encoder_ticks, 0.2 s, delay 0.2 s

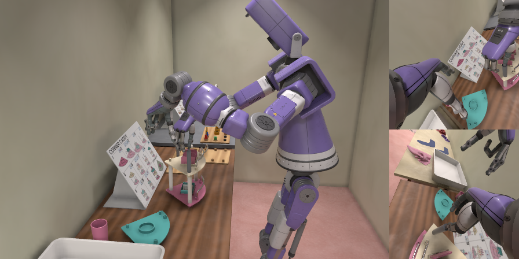R joints 61 1 -56 93 43 -82 8, 422 157 1066, 2 -3 -100, 50 87 -2, 30, tips 15 24 124, 24 69 125, 6 69 125, -10 41 65. L joints 61 61 -30 96 82 -82 -11, 477 317 1172, 0 0 -100, -82 57 0, 96, tips 15 12 123, 24 -105 124, 6 -106 125, -10 -41 66. Torso joints 541. Base. Camera 202 1408 1566, 14 -94 -32, -99 -14 -1
2747,2063,1409,3101,2539,1110,2137,30,15,24,124,24,69,125,6,69,125,-10,41,65,2746,2747,1702,3141,2985,1120,1920,96,15,12,123,24,-105,124,6,-106,125,-10,-41,66,541,0,0,2048

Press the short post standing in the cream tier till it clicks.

2735,2059,1400,3081,2528,1135,2128,30,15,24,124,24,69,125,6,69,125,-10,41,66,2748,2744,1702,3135,2985,1119,1916,96,15,12,123,24,-106,124,6,-106,125,-10,-40,66,540,0,0,2048
